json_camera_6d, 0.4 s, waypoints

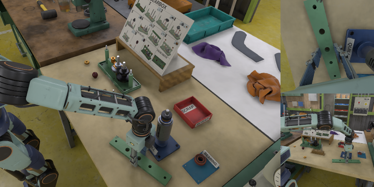R -4 251 883, -4 71 71, 62 -54 58, 46. Base. Camera 826, 5 -70 -71
{"arm": {"position": [-0.004, 0.251, 0.883], "rotation": [-0.786, -0.459, 0.414, 0.617, -0.537, 0.576], "gripper": 0.046}, "base": [0.000, 0.000, 0.000]}

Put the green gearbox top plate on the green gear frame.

{"arm": {"position": [0.002, 0.140, 0.772], "rotation": [-0.787, -0.461, 0.411, 0.616, -0.538, 0.576], "gripper": 0.036}, "base": [0.000, 0.000, 0.000]}
